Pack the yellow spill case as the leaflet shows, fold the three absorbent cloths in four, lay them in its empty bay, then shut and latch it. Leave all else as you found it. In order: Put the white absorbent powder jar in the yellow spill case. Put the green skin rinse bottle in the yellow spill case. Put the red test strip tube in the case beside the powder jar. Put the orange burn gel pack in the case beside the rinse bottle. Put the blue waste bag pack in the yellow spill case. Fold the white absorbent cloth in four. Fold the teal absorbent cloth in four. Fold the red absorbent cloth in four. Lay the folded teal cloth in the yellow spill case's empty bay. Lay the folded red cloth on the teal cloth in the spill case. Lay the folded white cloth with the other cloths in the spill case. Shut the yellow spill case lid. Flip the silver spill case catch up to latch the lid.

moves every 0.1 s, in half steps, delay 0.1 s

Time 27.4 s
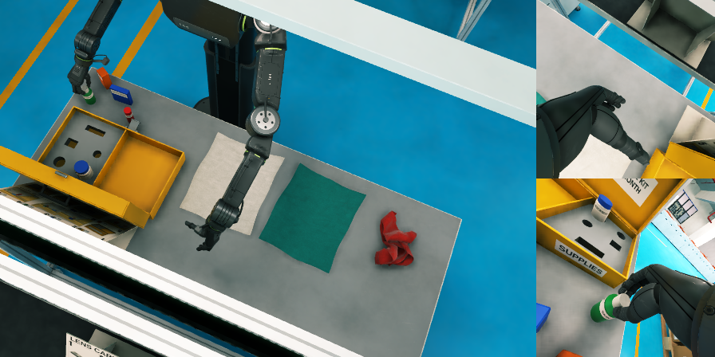C568 R362949516500600500445500416020t513522605i520555606m505555606r492534556l482533550e408881598 L476911361427563527463431562081t513510603i518411604m503410605r489410602l476412586e528851434

Rt500508498i499498499m500497499
Rt501516495i499497498m500495497r500500498l500500498
Rt502518495i499496498m500494498l501500498
Rt502515496i499494498r500500497
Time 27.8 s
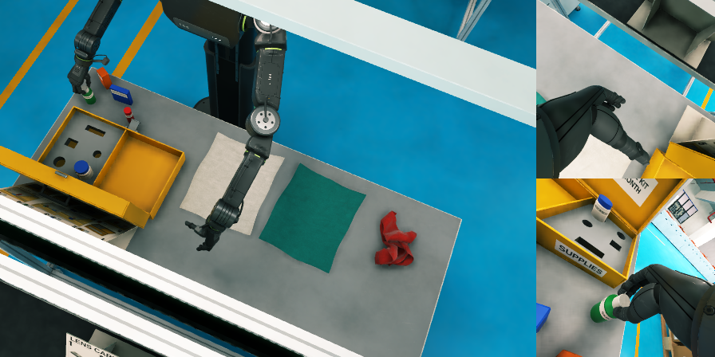C568 R362949516500600500445500416018t512523605i520553605m505554605r492534555l482533550e408881598 L476911361427563527463431562081t513510603i518411604m503410605r489410602l476412586e528851434

Rm500493497l501500498
Rt501514496i499493498m500492497r500500498
Rr500500498l500500498
Rt501515496r500500498l500500498
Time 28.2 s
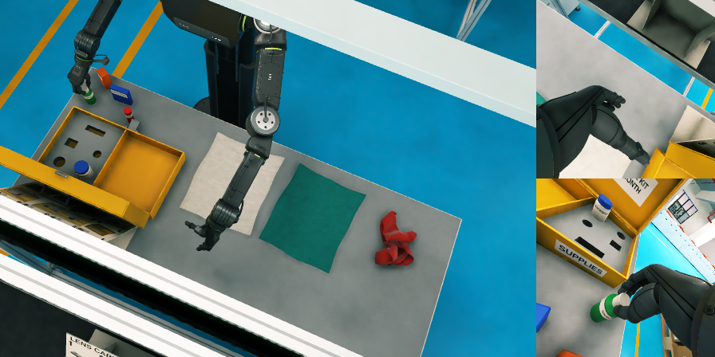C568 R362949516500600500445500416017t513524605i520553605m506554605r492534552l483533547e408881598 L476911361427563527463431562081t513510603i518411604m503410605r489410602l476412586e528851434

Rm499492497r500500498
R501496502t501516495i498493498r500500498l500500498
R501488502i498492498r500500498
R500472500m500491497r500501498l500501498
